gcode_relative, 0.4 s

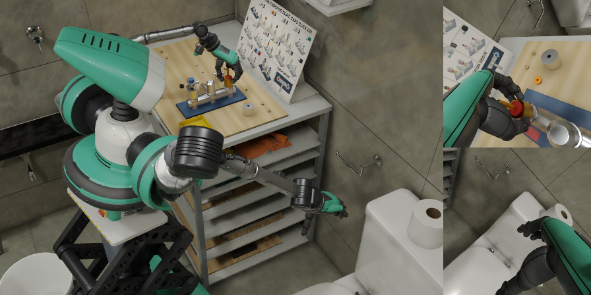R 361 -468 933, 0 0 -100, 100 0 0, 96, tips 15 -12 123, 21 106 124, 4 106 125, -13 107 122, -28 104 102. L 618 236 933, -1 1 -100, -64 77 2, 29, tips 16 -24 124, 24 -68 125, 6 -68 125, -10 -43 56, -22 -42 51. Base. Camera -407 -1041 2045, 45 59 -67, 77 -63 -4

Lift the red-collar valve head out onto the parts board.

T2 G91 G1 X-0.3 Y0.1 Z1.0 A-0.2 B-0.4 C-36.9 S28.4
